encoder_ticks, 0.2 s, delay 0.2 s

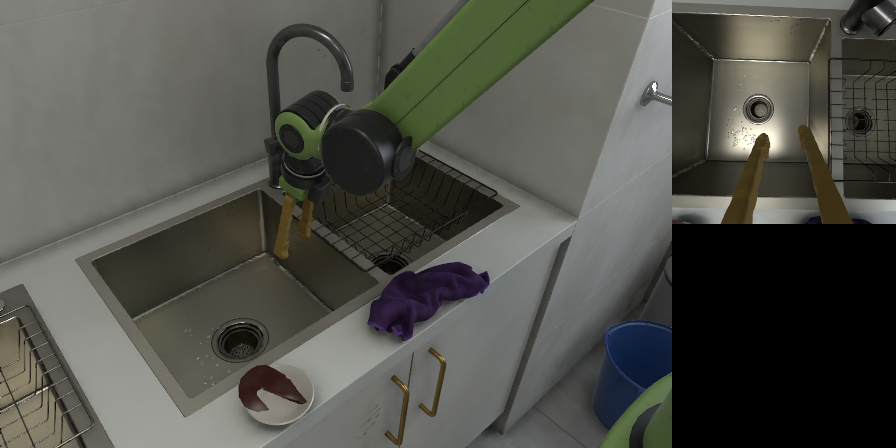R joints -13 26 142 -4 75 0, 697 134 255, 25 -1 -97, 23 -97 7, 44. Torso joints 216. Camera 91 552 865, 60 -51 -62, -64 -77 1
1899,2343,3663,2001,2905,2048,44,216

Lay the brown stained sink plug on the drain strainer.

2014,2341,3660,2032,2888,1959,44,216
